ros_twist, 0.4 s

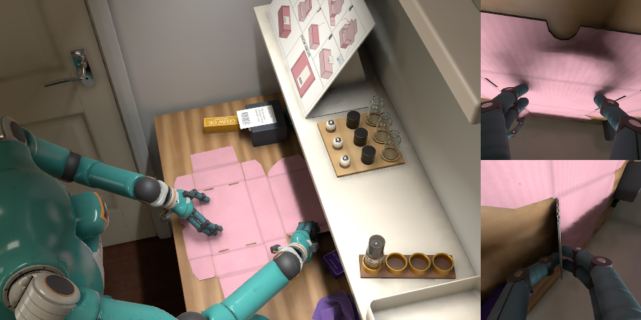R 694 -117 35, 62 54 -57, 10 67 74, 0, tips 0 -7 145, 12 7 146, -12 7 146. L 462 76 22, 64 -14 -75, 14 99 -6, 100, tips 0 60 145, 12 -57 147, -12 -58 147. Base. Camera 208 -948 1595, 21 58 -79, 91 -40 -6

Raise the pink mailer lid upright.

right_twist: {linear: {x: -0.060, y: 0.014, z: 0.120}, angular: {x: -0.13, y: -0.64, z: 0.00}}
right_gripper: {position: 0.000}
right_thumb: {thumb_x: 0.000, thumb_y: 0.000, thumb_z: 0.000}
right_index: {index_x: 0.000, index_y: 0.000, index_z: 0.000}
right_middle: {middle_x: 0.000, middle_y: 0.000, middle_z: 0.000}
left_twist: {linear: {x: 0.000, y: 0.000, z: 0.000}, angular: {x: 0.00, y: 0.00, z: 0.00}}
left_gripper: {position: 0.109}
left_thumb: {thumb_x: 0.000, thumb_y: -0.002, thumb_z: 0.000}
left_index: {index_x: 0.000, index_y: -0.003, index_z: 0.000}
left_middle: {middle_x: 0.000, middle_y: 0.000, middle_z: 0.000}
cmd_vel: {linear: {x: 0.000, y: 0.000}, angular: {z: 0.000}}
